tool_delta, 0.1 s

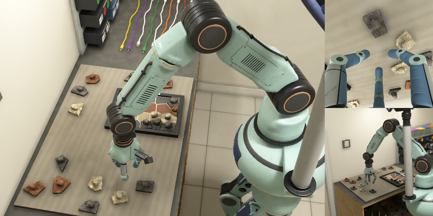R -106 1062 718, 1 100 2, -89 1 -45, 45, tips 0 -30 146, 27 15 146, -26 15 147. Base. Camera 1145, 1 73 68, 100 -1 0

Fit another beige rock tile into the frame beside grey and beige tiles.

R536535500500501521499t500500500i500500500m500500500 B500500500
